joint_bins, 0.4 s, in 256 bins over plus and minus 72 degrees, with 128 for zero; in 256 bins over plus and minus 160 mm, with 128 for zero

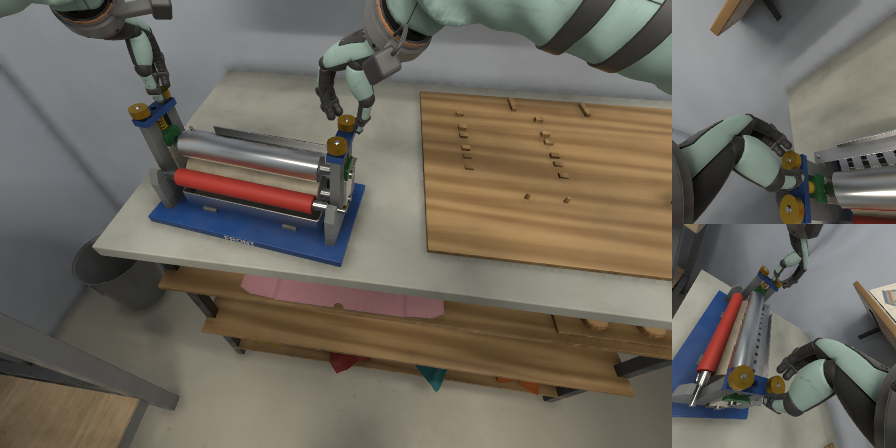R joints 111 51 -64 96 107 -82 51, 582 -12 180, 6 -2 -100, 71 71 2, 30, tips 13 18 104, 17 61 105, 4 61 105. L joints 106 69 -66 90 101 -100 90, 660 253 179, 1 -1 -100, -97 -25 0, 30, tips 13 -18 104, 18 -61 106, 3 -61 105. Torso joints 126. Base. Head 0 34. Camera 233 0 402, 62 0 -78, 0 -100 0

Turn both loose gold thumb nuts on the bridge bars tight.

117 114 148 94 180 104 31 97 128 128 128 128 128 128 128 128 128 151 106 95 104 160 80 223 97 128 128 128 128 128 128 128 128 128 128 128 128 128 128 128
